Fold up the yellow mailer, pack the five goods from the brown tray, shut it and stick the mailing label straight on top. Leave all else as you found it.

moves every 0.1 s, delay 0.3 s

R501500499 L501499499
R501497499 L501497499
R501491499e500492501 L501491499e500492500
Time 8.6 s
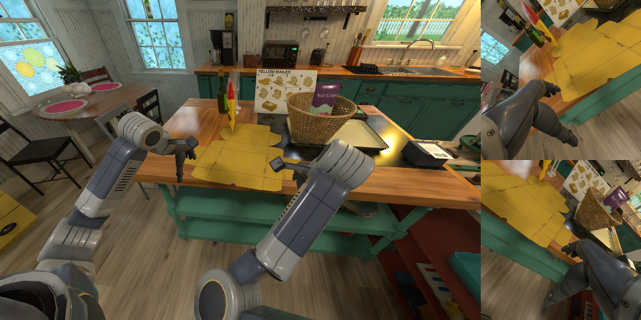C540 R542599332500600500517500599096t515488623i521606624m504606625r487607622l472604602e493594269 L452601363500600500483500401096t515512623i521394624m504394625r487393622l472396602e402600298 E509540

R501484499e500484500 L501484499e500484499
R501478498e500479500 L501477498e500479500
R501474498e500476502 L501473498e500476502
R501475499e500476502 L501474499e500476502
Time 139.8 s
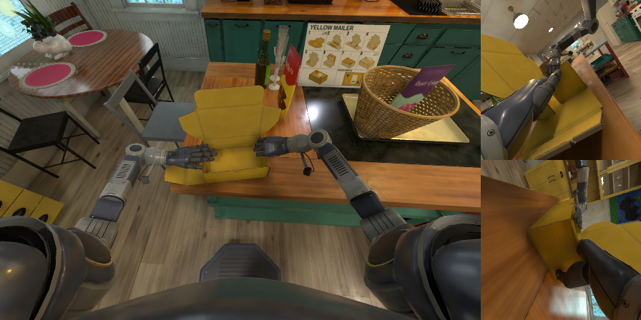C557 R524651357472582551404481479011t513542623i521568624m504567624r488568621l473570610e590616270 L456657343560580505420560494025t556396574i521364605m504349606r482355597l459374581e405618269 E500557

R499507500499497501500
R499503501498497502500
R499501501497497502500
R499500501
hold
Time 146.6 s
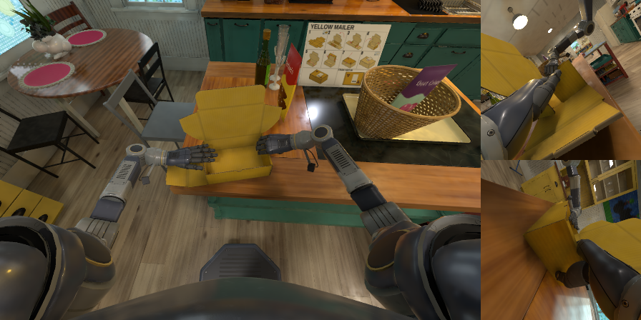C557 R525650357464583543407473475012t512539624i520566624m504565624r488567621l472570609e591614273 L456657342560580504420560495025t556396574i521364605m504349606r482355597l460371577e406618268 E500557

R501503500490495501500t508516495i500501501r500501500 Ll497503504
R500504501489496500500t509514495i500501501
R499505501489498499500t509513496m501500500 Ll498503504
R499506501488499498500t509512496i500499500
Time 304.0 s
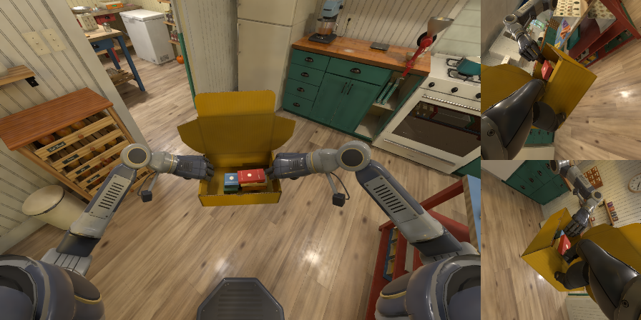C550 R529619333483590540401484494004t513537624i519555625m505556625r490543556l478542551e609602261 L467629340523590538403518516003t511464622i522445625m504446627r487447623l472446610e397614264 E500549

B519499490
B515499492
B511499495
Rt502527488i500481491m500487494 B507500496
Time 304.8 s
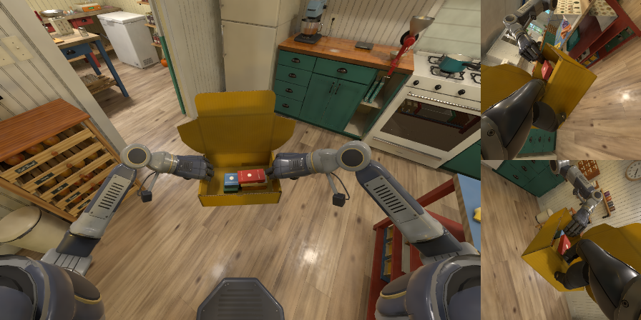C550 R528619332483590540401484494004t514537624i521555625m506556625r490543556l478542551e608602261 L467629340523590538403518516003t511464622i522445625m504447627r487447623l472446610e397614264 E500549

Lt503471485r501502499l502503499 B513498496
B516498495
Ri496483491m499487493 B520497494
B524497492
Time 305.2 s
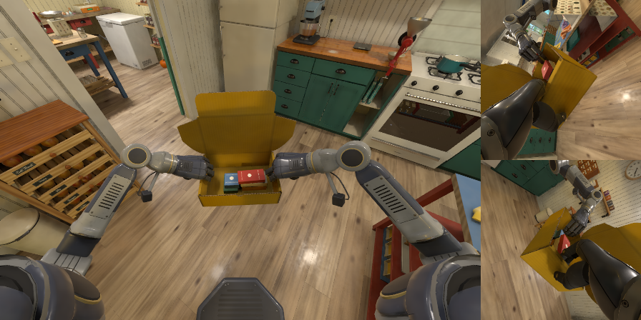C549 R529619333483590540401484494004t514537624i524555625m506556625r490543556l478542551e609603263 L467629341523589539403518516003t511464622i522445625m504447627r487447623l472446610e397614267 E500549

Ri498482491 B527496491
Rt505527488i502480490 B530496490
B534495489
Lr500501500l502502499 B538495488
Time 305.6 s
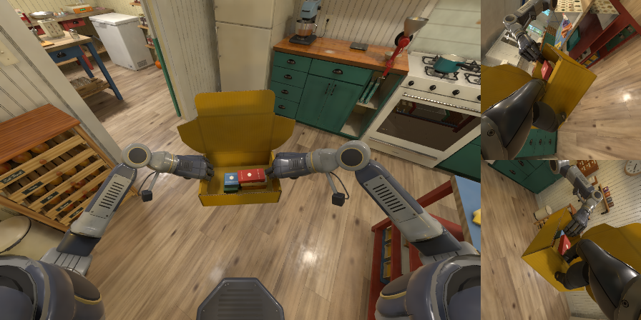C549 R528619333483590540401484494004t511537624i517555624m506556625r490543556l478542551e609603263 L467629340523589538403518516003t511463622i522444625m504447627r488447623l472447610e397614268 E500549

Ri497483492 B541494487
B543494485
B545493484
Ri500481491 B548493484
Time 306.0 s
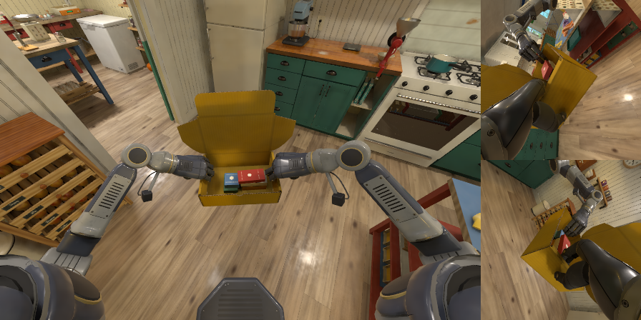C549 R528619333483590540401484494004t514537624i524555625m507556625r490543556l478542551e609603262 L467629340523589538403518516003t511463622i522444625m504447627r488446623l473447610e397614266 E500549

B551492484
B552492483
Ri494487494 B554492482
B556492481
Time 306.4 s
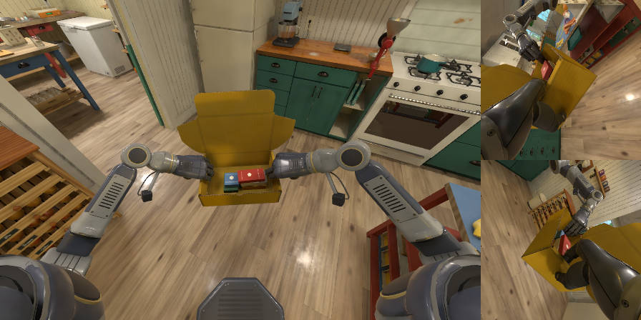C549 R528619333483590540401484494004t513537624i524555625m506556625r490543556l478542551e609603264 L467629340523589538403518516003t511463622i522444625m504446627r488446623l473446610e398614269 E500549

B557491481
Ri494485493 B558491481
B559491481
Ri495483492 B560491480
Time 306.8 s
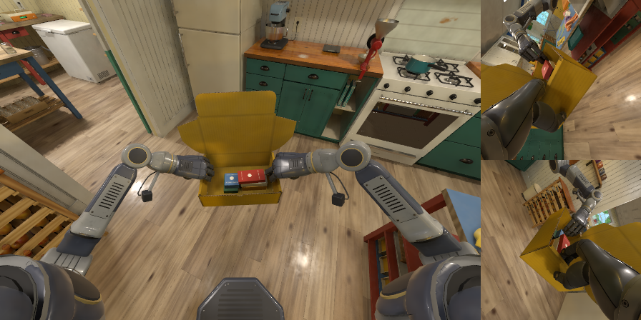C550 R529619333483590540401484494004t515537624i526555625m506556625r490543556l478542551e609603264 L467629340523590538403518516003t511463622i522445625m504447627r488446623l473446610e398614269 E500549

B560491480
B560491480
Rt504526488i498481491 B560491480
B559491481
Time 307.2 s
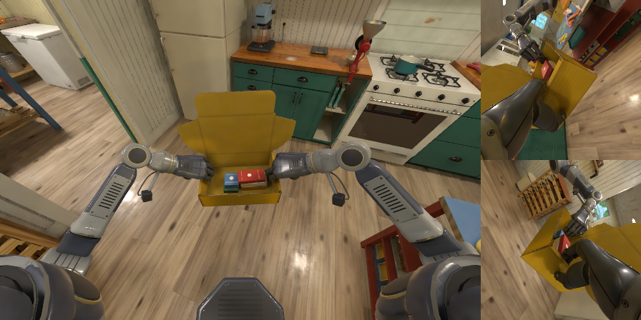C550 R529619333483590540401484494004t514537624i523556625m506556625r490543556l478542551e609603262 L467629340523590538403518516003t511463622i522444625m504447627r488446623l473446610e397614265 E500549

B558491481
Ri497483492 B558491481
B557492481
B555492482
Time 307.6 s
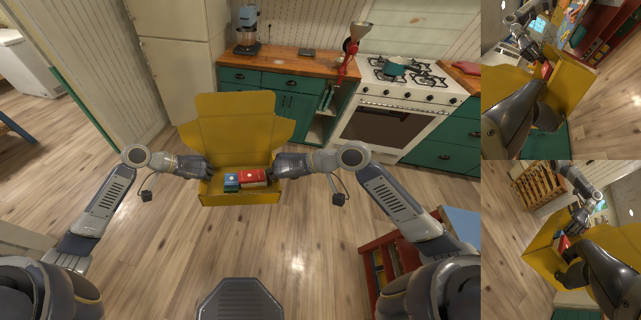C550 R529619333483590540401484494004t514537624i524555625m506556625r490543556l478542551e609603264 L467629340523590538403518516003t511463622i522444625m504446627r488446623l473446610e398614269 E500549

B553492482
B551492483
B549493484
B547493485
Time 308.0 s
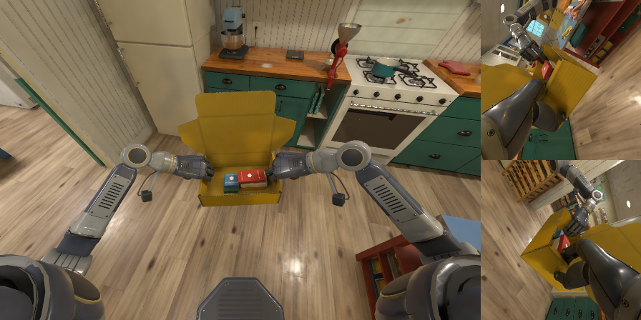C550 R529619333483590540401484494004t515537624i526555625m506556625r490543556l478542551e609603263 L467629340523590538403518516003t511463622i522444625m504446627r488446623l473446610e398614268 E500549

B544494485
B541494486
B539494487
B536495488
